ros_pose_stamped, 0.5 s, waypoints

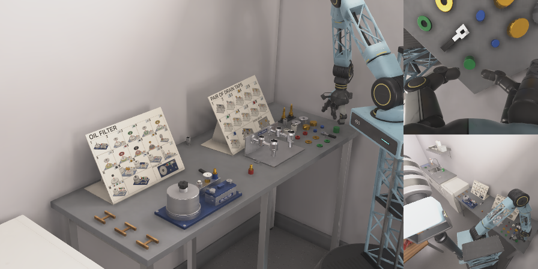R -11 -510 64, 0 0 -100, -16 -99 0, 42, tips 0 -34 157, 30 125 157, 0 32 160, -30 124 157. Base. Camera 1492 1868 1209, -28 -87 -41, -95 30 1
pose: {position: {x: -0.0106, y: -0.5105, z: 0.0639}, orientation: {x: -0.997, y: 0.081, z: -0.002, w: 0.001}}
gripper: {position: 0.0421}
thumb: {thumb_x: 0.0000, thumb_y: -0.0339, thumb_z: 0.1574}
index: {index_x: 0.0303, index_y: 0.1248, index_z: 0.1569}
middle: {middle_x: 0.0000, middle_y: 0.0315, middle_z: 0.1599}
ring: {ring_x: -0.0303, ring_y: 0.1245, ring_z: 0.1572}
base: {forward: 0.0000, left: 0.0000, turn_left: 0.000}

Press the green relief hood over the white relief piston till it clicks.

pose: {position: {x: -0.0115, y: -0.5082, z: 0.0232}, orientation: {x: -0.997, y: 0.081, z: -0.002, w: 0.001}}
gripper: {position: 0.0426}
thumb: {thumb_x: 0.0000, thumb_y: -0.0338, thumb_z: 0.1575}
index: {index_x: 0.0303, index_y: 0.1249, index_z: 0.1572}
middle: {middle_x: 0.0000, middle_y: 0.0317, middle_z: 0.1606}
ring: {ring_x: -0.0303, ring_y: 0.1244, ring_z: 0.1573}
base: {forward: -0.0001, left: 0.0000, turn_left: 0.000}
